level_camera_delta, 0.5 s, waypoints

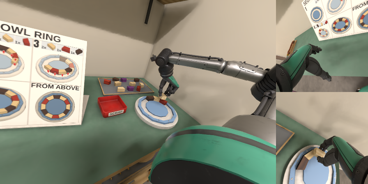R 212 230 459, 0 100 0, 93 0 37, 22, tips 15 28 124, 24 64 125, 6 65 125, -10 42 57, -22 42 52. L -321 190 -25, 0 100 0, 78 0 -63, 96, tips 15 12 123, 21 -106 124, 4 -106 125, -13 -107 122, -28 -104 102. Base. Head -52 18. Camera 314, 12 48 87, 97 -25 0

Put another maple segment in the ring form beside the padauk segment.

R544511473499496500485t502513497i499493498m500495498r500501499l500500499 L500500500500500500500 B500500500
